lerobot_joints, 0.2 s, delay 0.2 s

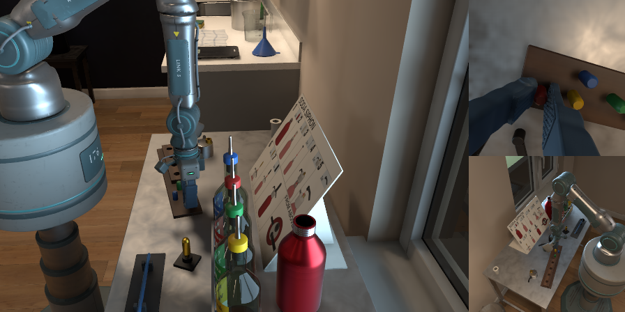R joints 5 55 126 -3 -1 -19, 418 -35 25, -1 0 -100, -29 96 0, 14. Torso joints 306. Base. Camera 581 -978 707, -4 87 -50, 100 3 -1
{"j1.pos": 5.2, "j2.pos": 55.4, "j3.pos": 125.8, "j4.pos": -2.7, "j5.pos": -1.0, "j6.pos": -19.5, "grip.pos": 16, "t1.pos": 306.3, "forward.pos": 0.0, "left.pos": 0.0, "turn_left.pos": 0.0}

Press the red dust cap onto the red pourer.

{"j1.pos": 5.8, "j2.pos": 51.5, "j3.pos": 127.5, "j4.pos": -1.3, "j5.pos": 1.2, "j6.pos": -21.5, "grip.pos": 0, "t1.pos": 306.3, "forward.pos": 0.1, "left.pos": 0.0, "turn_left.pos": 0.0}
